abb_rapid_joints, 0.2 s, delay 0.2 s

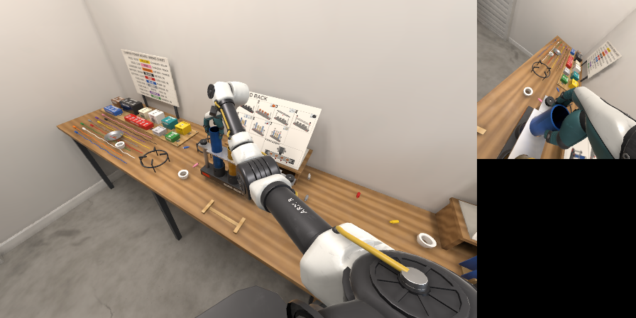R joints 63 8 55 23 -85 -29, 690 -258 320, 0 0 -100, 89 46 0, 43, tips 16 16 125, 24 74 126, 6 74 125, -10 38 58, -22 42 51. Torso joints 454. Base. Head -28 42. Camera 68 -43 763, 65 -35 -67, -47 -88 0
MoveAbsJ [62.7,8.1,54.5,22.9,-85.0,-28.7], vmax, fine, tool0;
g_MoveTo 42.7;
Set_thumb [16.3,16.3,124.7];
Set_index [23.9,73.8,125.7];
Set_middle [6.1,74.3,125.4];
Set_ring [-9.8,38.3,58.2];
Set_little [-21.8,41.7,51.2];
Set_torso [454.1];
Set_base [0.0,0.0,0.0];
Set_head [-27.9,42.0];

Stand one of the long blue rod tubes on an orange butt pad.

MoveAbsJ [62.8,8.1,54.3,23.0,-84.9,-28.7], vmax, fine, tool0;
g_MoveTo 53.2;
Set_thumb [16.2,8.3,124.7];
Set_index [23.9,82.4,125.8];
Set_middle [6.2,82.4,125.5];
Set_ring [-9.9,38.3,59.3];
Set_little [-21.4,41.7,51.1];
